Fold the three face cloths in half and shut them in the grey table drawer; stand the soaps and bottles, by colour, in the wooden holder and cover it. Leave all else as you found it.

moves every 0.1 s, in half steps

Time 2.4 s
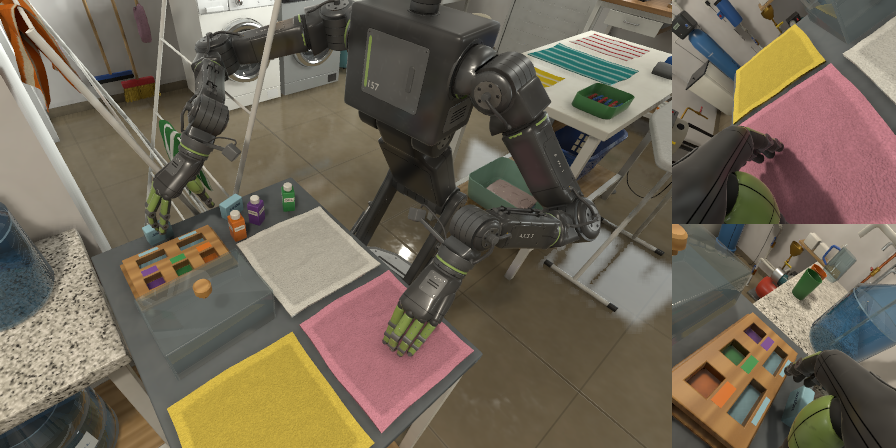C544 R428641398500600500430500429096t515488623i521606624m504606625r487607622l472604602e432590493 L545655347500600501570500571096t515512623i521394624m504394625r487393622l472396602e631625391

R501498502t500501500i500499500m500499500r500499500l500499500 L501498502t500499500i500501500m500501500r500501500l500501500
R502486504t500512501i500488501m500488500r500488500l500491505 L493492504t500489501i500512501m500512500r500512500l500509505
R502468504t500511501i500487501l500492504 L480482509i500513501l500508504
R505450509t500515501i500486501m500488500r500489500 L464470517t500485501i500514501m500512500r500512500
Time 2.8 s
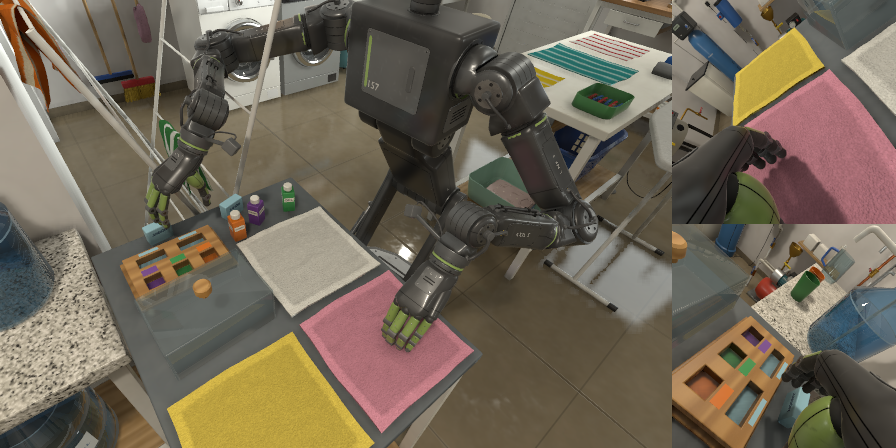C544 R428637399500600500430500429082t515498624i521594625m504596625r487596622l472596606e432589493 L542653348500600501570500571082t515502624i521406625m504404625r487404622l472404606e629626389

R512438514t500513500i500488500m500488500r500489500l501490504 L450460520497498499500t500492500i500501500m500506500r500506500l501507503
R516442521t500513500i500488500m500488500r500488500l500487502 L443456524t500488501i500505501r500507500l500505502
R521452527t500512500i500490500m500488500r500488500l500487501 L439454526t500496500i500503500m500505500l500504501
R528462539t500511500i500490500m500488500r500488500l500490500 L438456524i500503500m500505500r500505500
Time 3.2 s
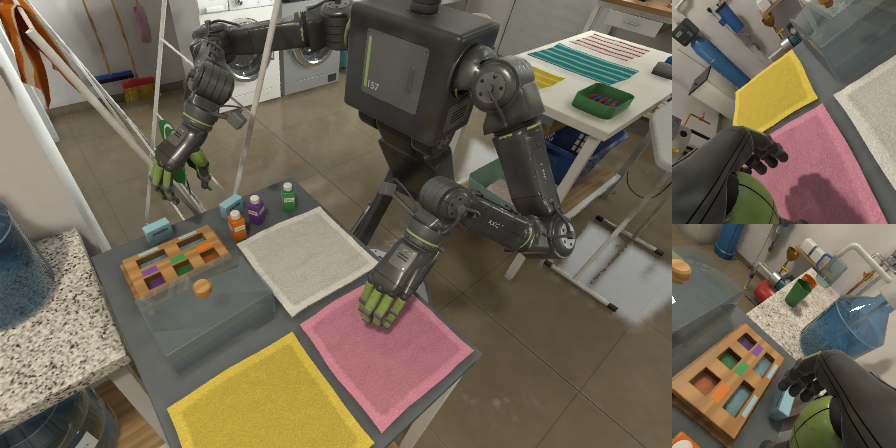C544 R432625403500600500430500429053t515513624i521580626m504582625r488582622l473581609e431585495 L529644352500600500570500572066t515492625i521412626m504410625r488411622l473411609e616629382

R535468552t500505500i500498500m500499500r500494500l500497499e494482535 L440456523i500501499r500502500l500501500
R543472563t501516497i500491498m500496499r500494500l500497500e494482544 L441456525t500496500m500501500
R549478574t500499500i500498500m500499500 L439458526t501481499i500508500m500504500
R545486571t501511498i500491499m500493499 L446464522t500499500i500501500m500501500
